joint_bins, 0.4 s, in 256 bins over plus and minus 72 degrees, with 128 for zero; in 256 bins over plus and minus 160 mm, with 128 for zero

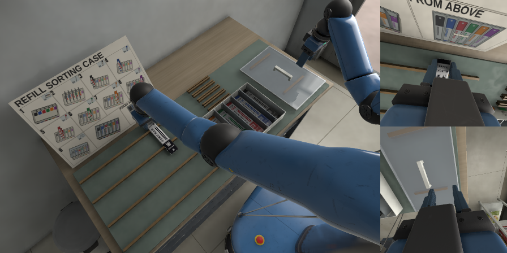R joints 34 -2 117 3 -110 -24, 376 -402 108, 10 -1 -99, -15 -99 0, 44. L joints -4 42 37 1 -69 -5, 693 171 34, 17 -3 -98, -14 -99 0, 33. Torso joints 709. Base. Camera 246 395 830, 35 -34 -87, -76 -65 -5

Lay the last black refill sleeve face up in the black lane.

128 128 128 128 128 128 119 128 126 135 128 123 128 0 128 128 128 128
